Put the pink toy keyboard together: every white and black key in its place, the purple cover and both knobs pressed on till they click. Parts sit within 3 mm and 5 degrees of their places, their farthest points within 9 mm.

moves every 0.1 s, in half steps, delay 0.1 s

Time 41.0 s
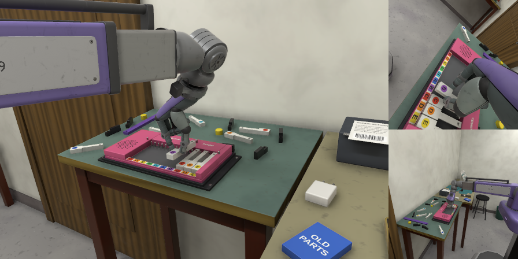C521 R489572406511599492420514558001t515533622i516563622m507534577r492529571l483531563e489516380

R501498497
hold
R500498500498498501500
R501502502497496502500
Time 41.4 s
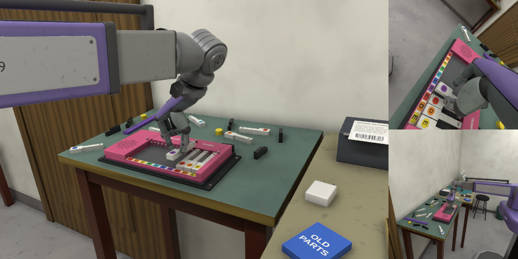C521 R489572406511599492420514558001t515533622i516563622m507534577r492529571l483531563e489516380

R501502502495496503500
R500504500
R500504500498498501500
R502506499
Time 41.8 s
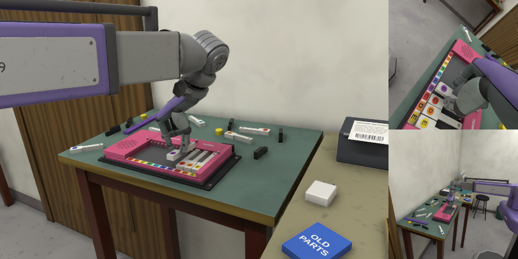C521 R489573406510599489418514556001t515533622i516563622m507534577r492529571l483531563e491517382

R502506499
R502506499t499505498
R502506499500498500500
R502508496500492500500
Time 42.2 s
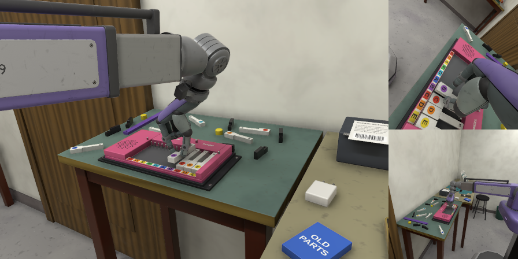C521 R489575406510599489418514555001t515533622i516563622m507534577r492529571l483531563e491518382

R502506496501490502500
hold
R501500497500498500500
hold
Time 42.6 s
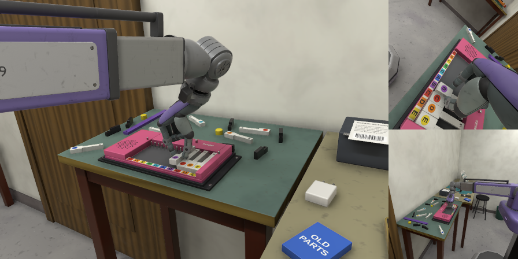C521 R490576406509599490415513551001t514533622i516563622m507534577r492529571l483531563e492519383

hold
Rt500497500i500501500
hold
Rt500497500
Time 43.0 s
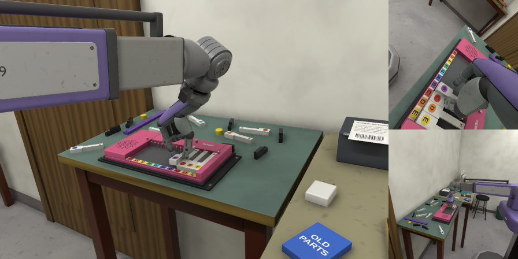C521 R490576406510599490415514551002t514532622i516564622m507534577r492529571l483531563e492519383

Rt500497500i500501500
Rt500498500i501501500
Rt500499500
Ri501501500
hold
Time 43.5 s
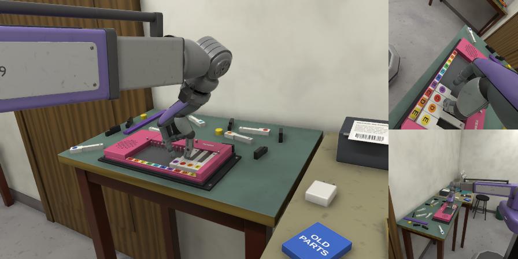C521 R490576406510599490415514551006t514529622i517565622m507534577r492529571l483531563e492519383

Ri501501500
Ri501501500
hold
Ri501501500
Ri501502500
R497494502500502500500t501497500i497504500m500503510r499502507l499502508
R487486506500504500500
R466472517500510500500t501498500
